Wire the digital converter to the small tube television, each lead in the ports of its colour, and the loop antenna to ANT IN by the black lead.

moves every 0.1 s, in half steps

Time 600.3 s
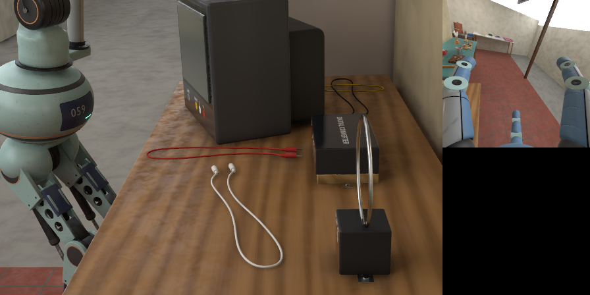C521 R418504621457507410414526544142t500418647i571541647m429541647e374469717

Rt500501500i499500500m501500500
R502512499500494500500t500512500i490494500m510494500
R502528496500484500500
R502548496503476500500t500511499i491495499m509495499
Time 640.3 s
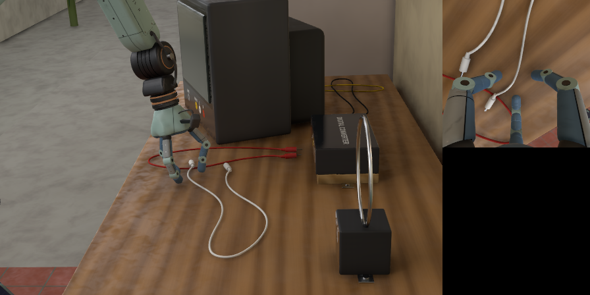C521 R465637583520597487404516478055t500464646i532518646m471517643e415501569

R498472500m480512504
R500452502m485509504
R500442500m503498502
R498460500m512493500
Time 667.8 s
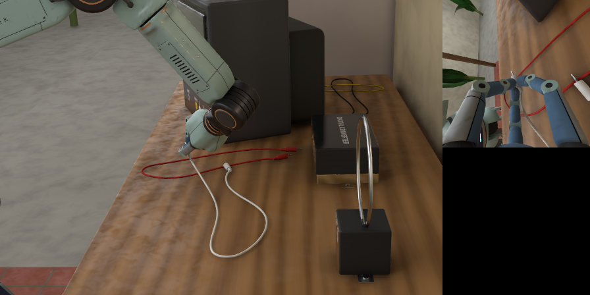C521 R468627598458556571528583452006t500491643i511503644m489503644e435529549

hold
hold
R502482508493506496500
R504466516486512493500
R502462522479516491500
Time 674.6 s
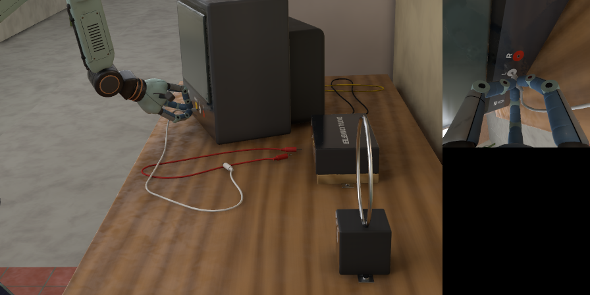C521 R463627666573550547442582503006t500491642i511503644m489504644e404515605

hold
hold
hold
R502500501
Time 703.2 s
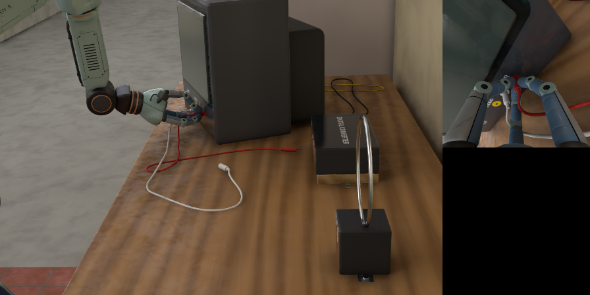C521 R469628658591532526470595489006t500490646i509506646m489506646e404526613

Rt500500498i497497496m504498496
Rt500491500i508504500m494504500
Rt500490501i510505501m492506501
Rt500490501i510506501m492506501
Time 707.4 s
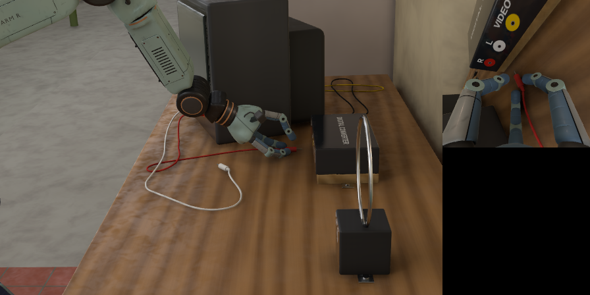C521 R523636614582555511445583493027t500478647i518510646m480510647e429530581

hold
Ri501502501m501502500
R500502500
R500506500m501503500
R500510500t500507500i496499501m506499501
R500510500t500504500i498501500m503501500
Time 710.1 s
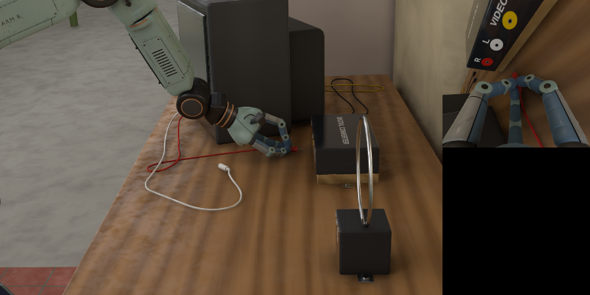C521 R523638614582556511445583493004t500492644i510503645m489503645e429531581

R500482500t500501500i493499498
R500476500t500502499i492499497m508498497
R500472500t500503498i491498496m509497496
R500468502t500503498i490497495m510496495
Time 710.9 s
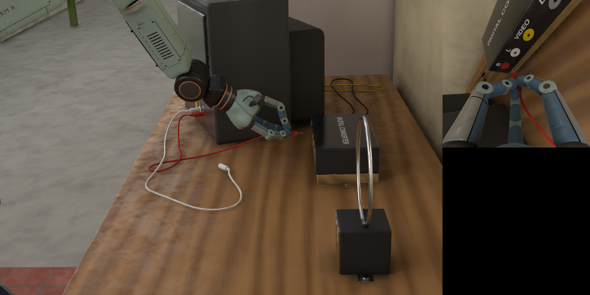C521 R523627614582556511445583493003t500494644i510502645m490503645e426523580

hold
Rt500501499i492499497m508498497
Rt500502498i491498496m509497496
R503498503501500496500t500503498i489497495m510497495
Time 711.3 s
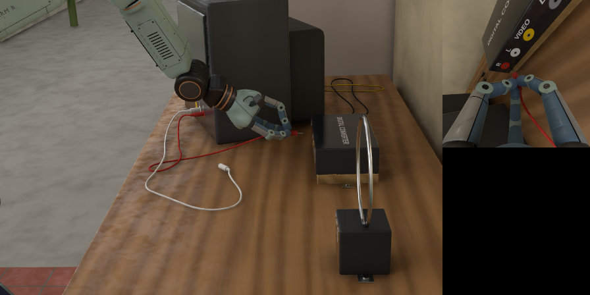C521 R523627614583555511445583493002t500494644i510503646m490503646e426523580

R504494507504500491500t500502499i491498496m508498496
R505492511505500488500t500501500i492499497m507499497
R504492509503500489500
R501496506
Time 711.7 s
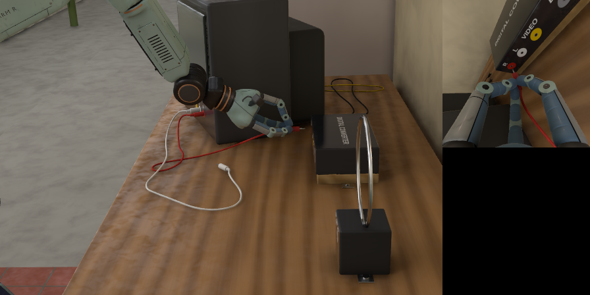C521 R524625616587549512452587495003t500494644i510503646m490503646e426524581

hold
Rt500502499i490498496m509497496
Rt500503498i489497494m510497495
R502500500m510496495
R510502499t500501500i492499497m507498497
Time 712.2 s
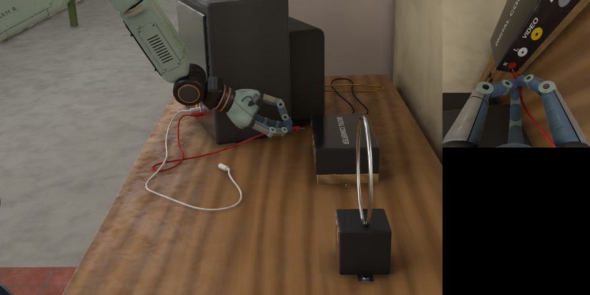C521 R524625616587548513452588495002t500494644i510503646m490503646e426525581

R518504499500500502500
R517506502i492498497
R513506503t500496502i499502501m501502501
R509504504m501503501
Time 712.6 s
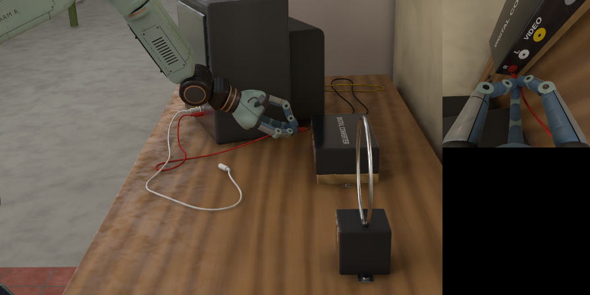C521 R527626617586549513451587495002t500494645i509503646m490503646e427527581

R507504502
R508502500506502500500
R507500496514502499500i499501499
R503500497518500498500
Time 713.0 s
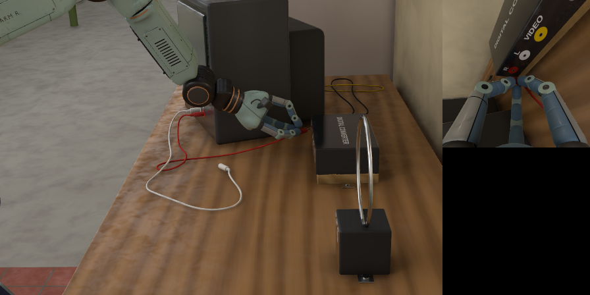C521 R529627617586548514451587500006t500490646i510505647m491506647e428528580

R501500498516498500500m501499499
R501500498510500499500i498500499
R502500500504500499500m502499499
Ri499499500m500499500
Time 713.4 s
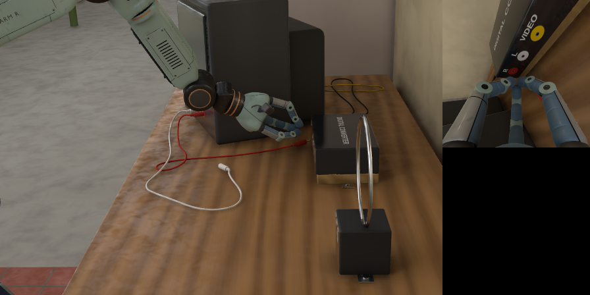C521 R529627616587547518452587507005t500490646i509506647m491506647e429528579

Ri500499500
R498500499
R492500500
R486498501498500500500
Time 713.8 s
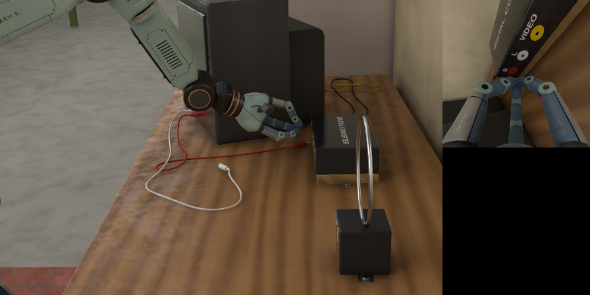C521 R529627616587546518452587507004t500490646i509505647m491505647e429528579

R484496500492500500500
R485496500486500501500
R487496499484500502500
R487496499484500502500
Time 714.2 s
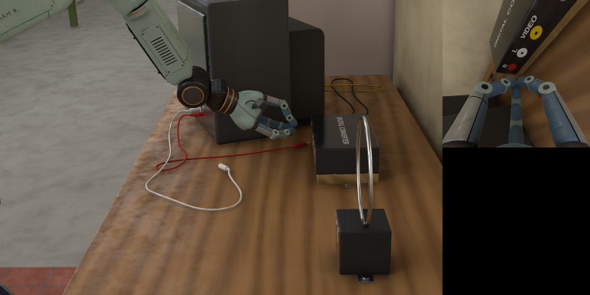C521 R526626616586548514451587499004t500490646i509505647m491505647e427526580

hold
R498498500496500501500
R500500500
hold
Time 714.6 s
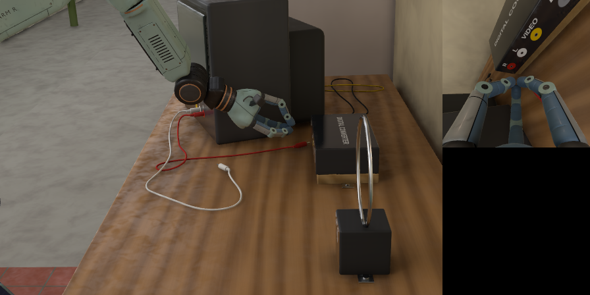C521 R525626616586550512451587495004t500490646i509505647m491505647e426525581

R498500499t500494500i505503500m495503500
R488492493498500507500t500488500i510506500m490506500
R474484486497500513500
R457478484497496519500
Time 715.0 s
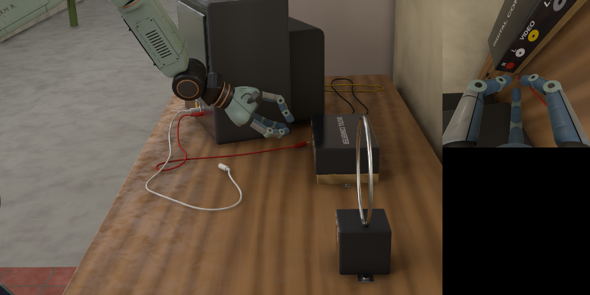C521 R523625615584552512448585494018t500482646i514508646m486508646e425521580

R448476489496492524500
R453480493497492521500
R467486498500494515500
R484494500
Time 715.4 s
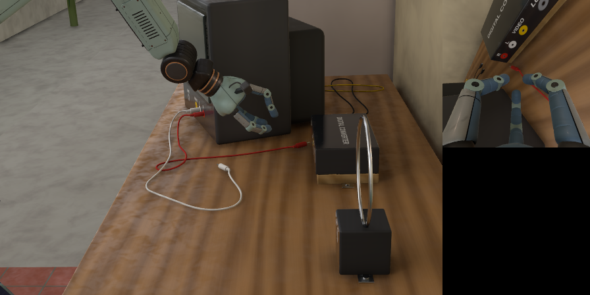C521 R512621613575565515436576489027t500478646i519511647m481511647e420510576

hold
hold
hold
B500498500
B502494500
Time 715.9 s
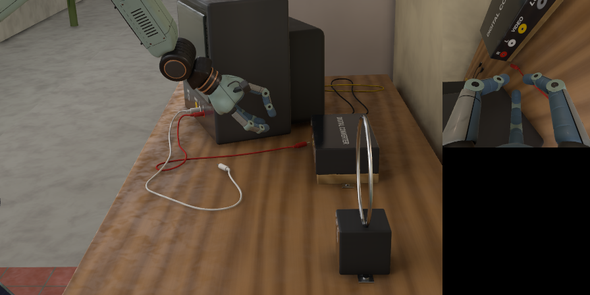C521 R511620613574565515435576489028t500478646i519511647m481511647e420510576

B504488501
B506481501
B508475502
B509470502
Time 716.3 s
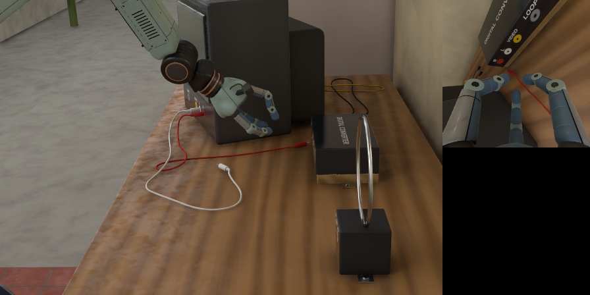C521 R513620606574565515436576489028t500478646i519511647m481511647e421510568

B510467502
R500500500 B510466502
B510466502
B510467502
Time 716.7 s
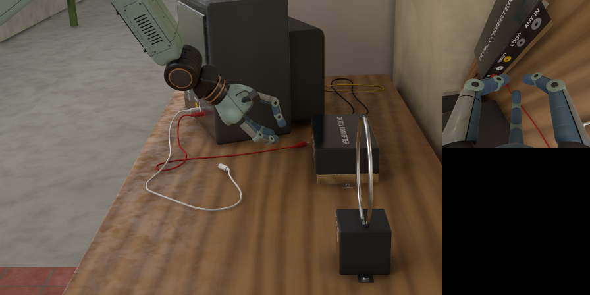C521 R516620592574565516436576489028t500478646i519511647m481511647e424510554

B509470502
B508473501
B507478501
B505484501
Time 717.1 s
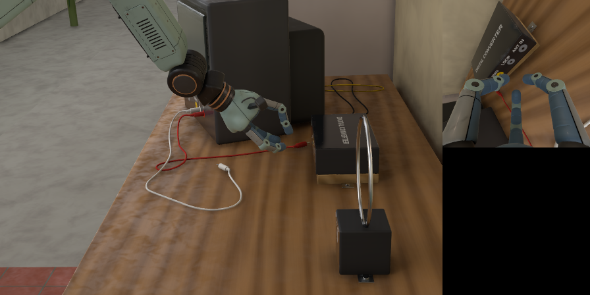C521 R518620580574565516436576489028t500478646i519511647m481511647e427510542

B503491501
hold
hold
hold
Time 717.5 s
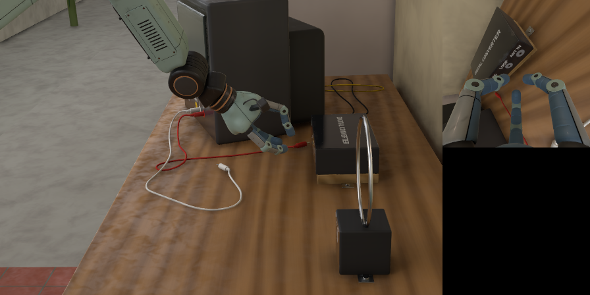C521 R518620579574565516436576488028t500478646i519511647m481511647e427510540

hold
hold
R499500523501498498500
R499500548503496495500
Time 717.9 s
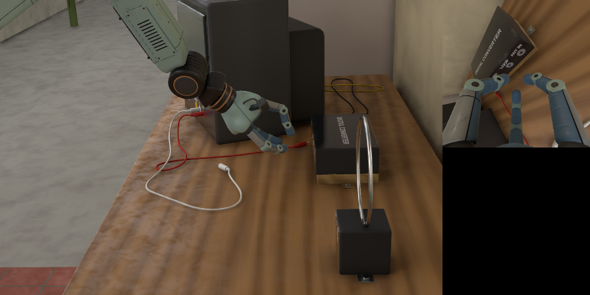C521 R518620580574565517436576488028t500478646i519511647m481511647e427510541

R498502568503494493500
R495506581504492491500
R494516588502492491500
R496524585500492490500
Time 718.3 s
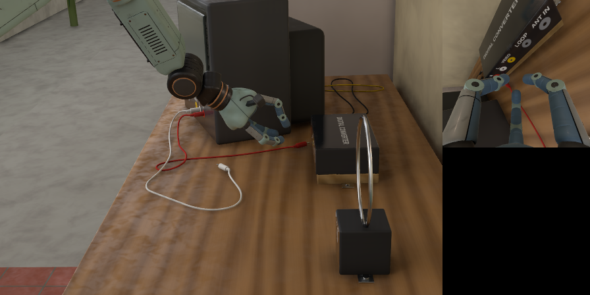C521 R518622597577560522441580487028t500478646i519511647m481511647e427516549

R496532585500494490500
R496534579498494492500
R496528563499494496500
R497520546
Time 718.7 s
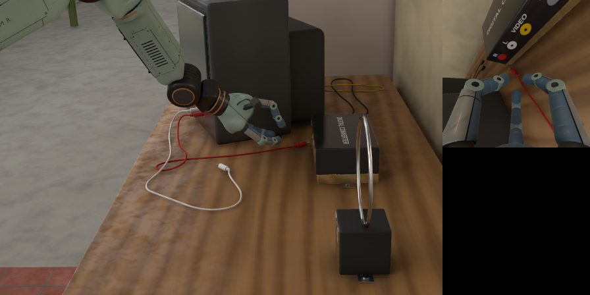C521 R517628613579556525446583483028t500478646i519511647m481511647e427526559

R497510523
R499504506
R500500500
hold
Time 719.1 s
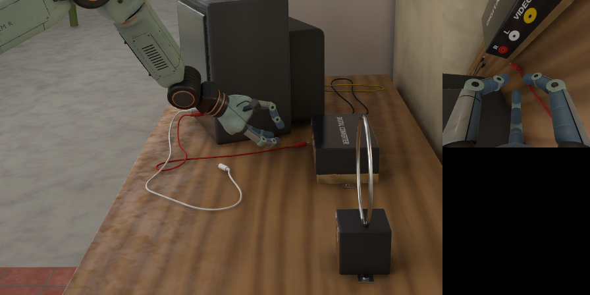C521 R516630616579556525446583483028t500478646i519511647m481511647e427528560

hold
hold
R524504505500492498500
R549508509500486498500
R562510512500484500500
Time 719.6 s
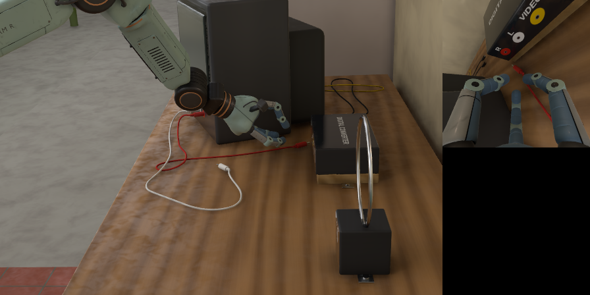C521 R521631618578556529448583480028t500478646i519511647m481511647e429531559

R562510512500484500500
R545514508500488500500
R526520504500492500500
R509524504
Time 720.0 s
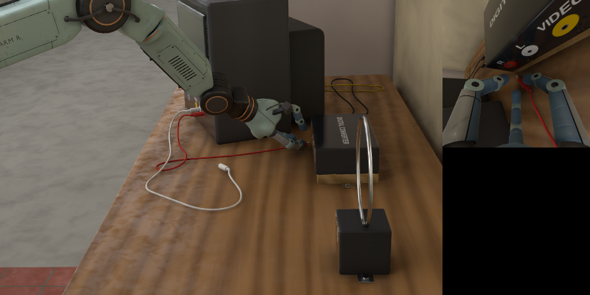C521 R531634620575556536449583475028t500478646i519511647m481511647e433540557

R502522501
R500514500
hold
hold
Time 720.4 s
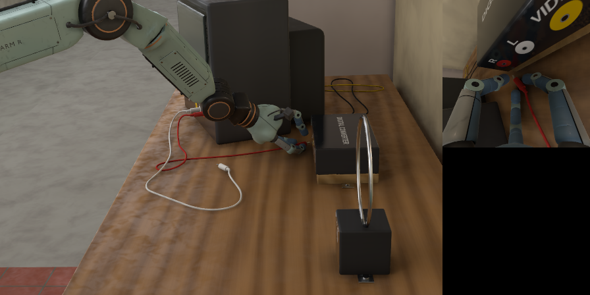C521 R531636620575556536450583475027t500478646i518510646m481509646e434543558

R502506500
R501508498t500506500i495499500m505499500
Ri497499500m504500500
R500508500t500504498i495499498m506499498
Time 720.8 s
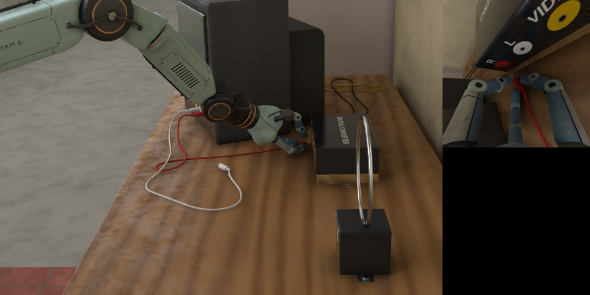C521 R531637620575556536450583475019t500482647i516507646m484507646e434543557

Rt500507497i490496496m510497496
R500504500t500507497i489496496m511496496
Rt500506498
hold
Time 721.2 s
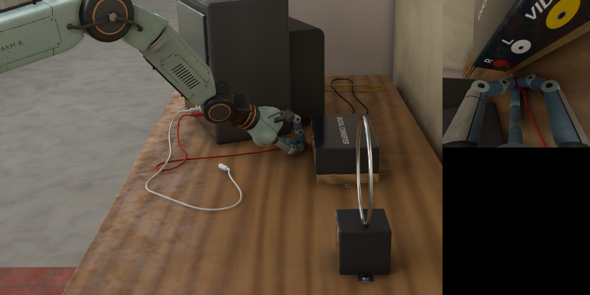C521 R531638620575556536450583475007t500490643i511504644m488504644e434544558

hold
hold
hold
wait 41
R498496499
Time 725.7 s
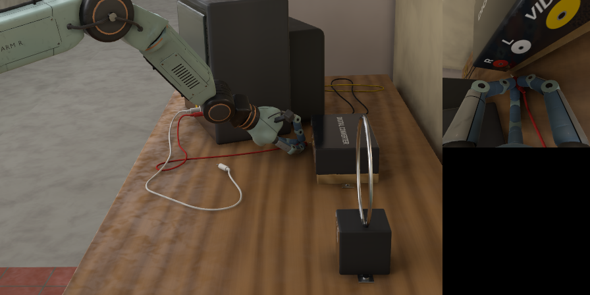C521 R531638620575556536450583475006t500490643i511504644m489504644e434544558

R493490496
R481482490
R474476486
R474472486
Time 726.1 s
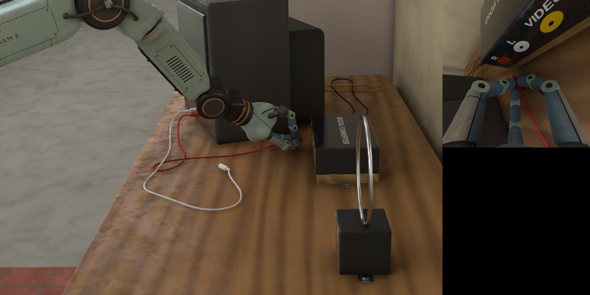C521 R527634617575556536450583475006t500490643i511504644m489504644e433538557

R476468487
R483468490
R490472494
R495482497
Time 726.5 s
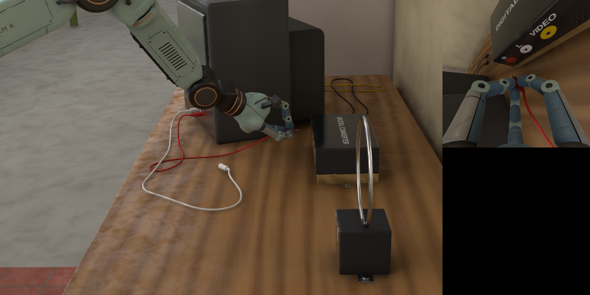C521 R524627616575556536450583475006t500490643i511504644m489504644e431529555

hold
hold
hold
R502500500502502500500
R502500500506508501500
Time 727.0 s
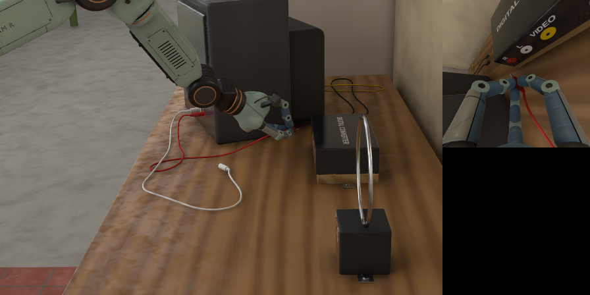C521 R524627615575555536450583477006t500490643i511504644m489504644e431529555

R502500501513516503500
R502500501517522504500
R502500500519526504500
R502500500519526504500
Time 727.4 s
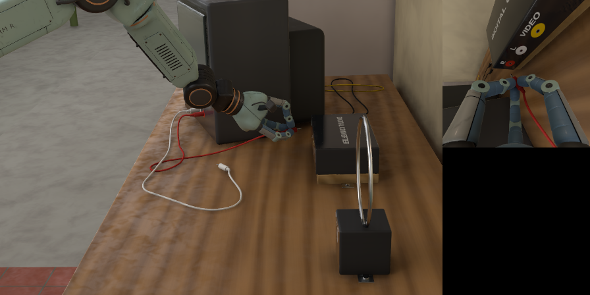C521 R525627615579553530445583497006t500490643i511504644m489504644e430530557

R502500500521526503500
R502498500521526503500
R502498500519526504500
R502498501519526504500
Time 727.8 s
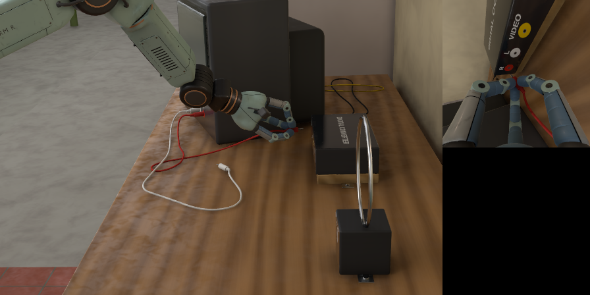C521 R525626615583552522444581520006t500490643i511504644m489504644e429531559

R504500499520526506500
R504498499517524504500
R502498500513518503500
R500500502508510500500
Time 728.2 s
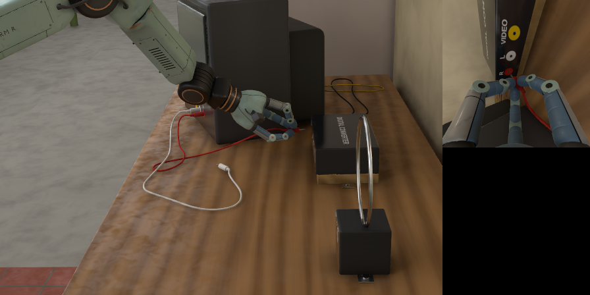C521 R526626615584552516446575538006t500490643i511504644m489504644e428533561

hold
R500500500500500500500
hold
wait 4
R508500500
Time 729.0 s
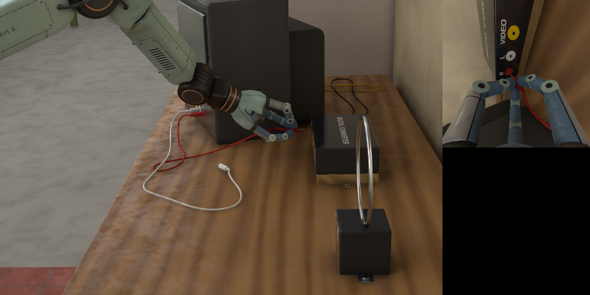C521 R526626615584552515447575538006t500490643i511504644m489504644e428533562

R517500502500502500500
R517502504
R512502505
R507504504
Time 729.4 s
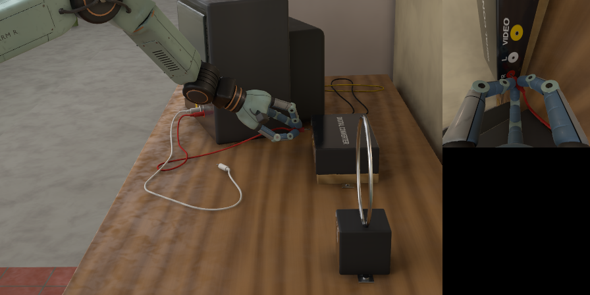C521 R529627615584552515447575539006t500490643i511504644m489504644e429536562

R507502504
R506502501508500500500
R505502497518500500500
R505500495524500498500
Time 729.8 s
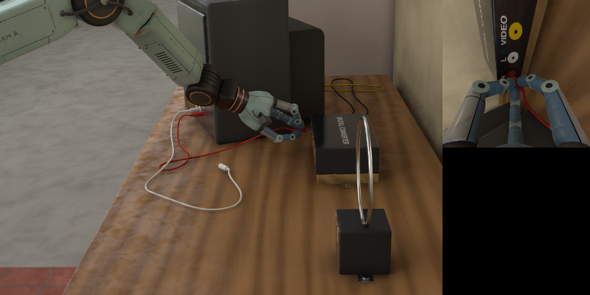C521 R530627616584551518447573544006t500490643i511504644m489504644e430537561

R503500495522500499500
R503500497514500499500
hold
hold
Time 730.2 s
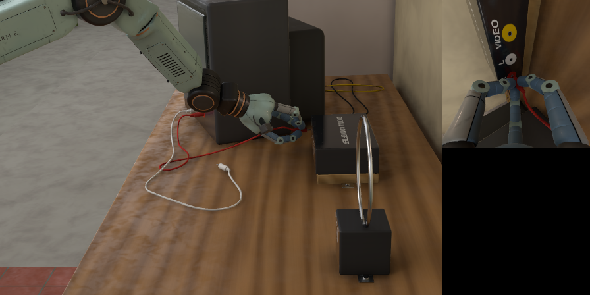C521 R531627615585548523448568551006t500490643i511504644m489504644e431536559

R502500501
hold
R502500501494500499500
R502498501484500500500
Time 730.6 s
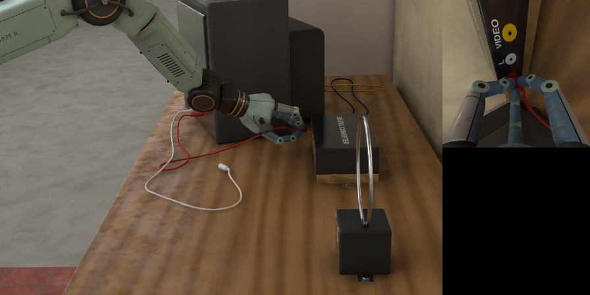C521 R531627615585548523448569550006t500490643i511504644m489504644e431536560

R505498503478500501500
R505498503476500502500
R502500501476500502500
R502500501476500502500
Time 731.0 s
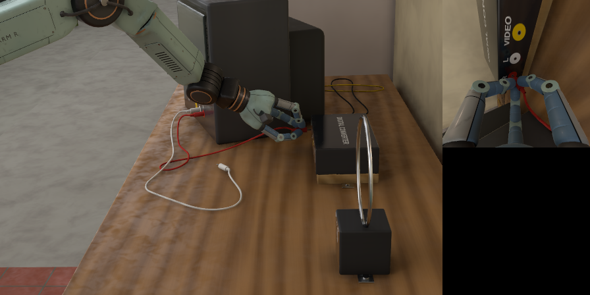C521 R531627616584552514447576538006t500490643i511504644m489504644e430537562

R503500503476500504500
R503500503476500504500
R503500503482502502500
R502500501490502500500
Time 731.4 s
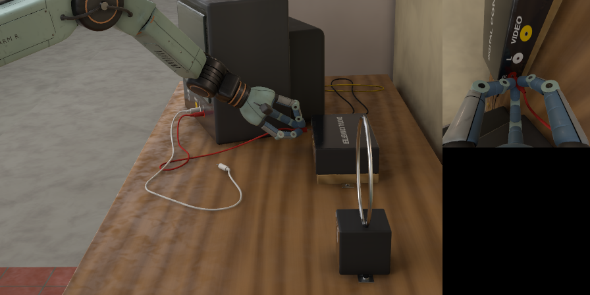C521 R531626616583555506446580526006t500490643i511504644m489504644e429540564

R502502500
hold
hold
hold
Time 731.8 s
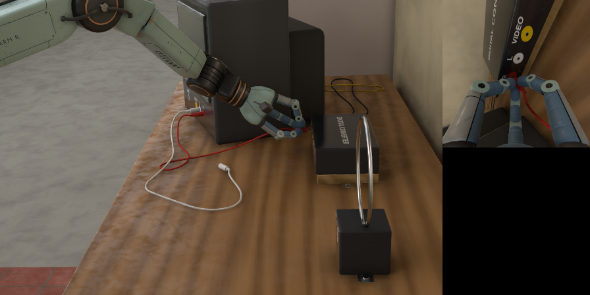C521 R531627616583555505446580525006t500490643i511504644m489504644e428540565

R503500497510500500500
R503502497520500497500
R503502495522500497500
R505502495522500499500
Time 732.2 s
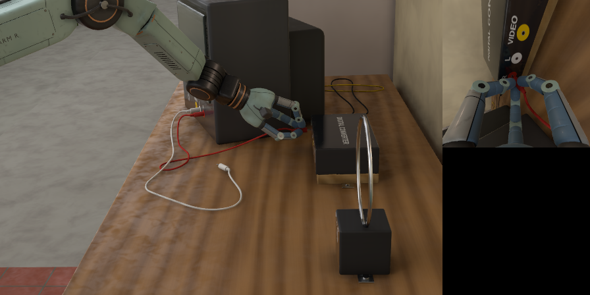C521 R531627616584553511447577534006t500490643i511504644m489504644e429538563

R505502497524500498500
R503502497524500498500
R501502498524498498500t500502500i493498497m507498497
R501502498522498497500
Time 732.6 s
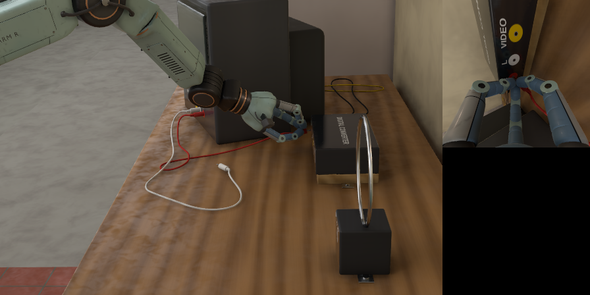C521 R532627615584550519447572546003t500490643i509503644m491503643e431537560

R500502498514500499500i495499498
Rt500497502i502502502m498502502
Rt500498504i502502504m498502504
Rt500497502i502502502m498502502
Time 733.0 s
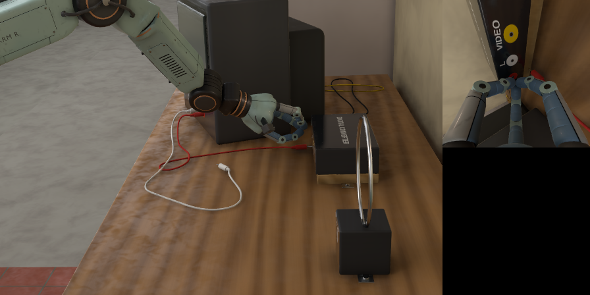C521 R532627615585548523448568552004t500489645i508504645m492505645e431537559

Rt500503499i496498498m504498498
Rt500502499i498500499m501499499
R496498499496496499500t500500501i500501500
R491496496487490497500t500494502i506504502m494503502
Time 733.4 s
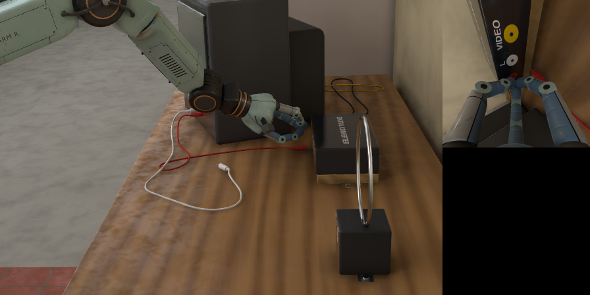C521 R531627615585548524447569550002t500490646i508504645m492504645e431536559

R484494493479486497500t500490501i510506502m490506502
R480492492474482496500t500489500i510506501m489506501
R473494490470478497500t500493500
R472498488470478497500
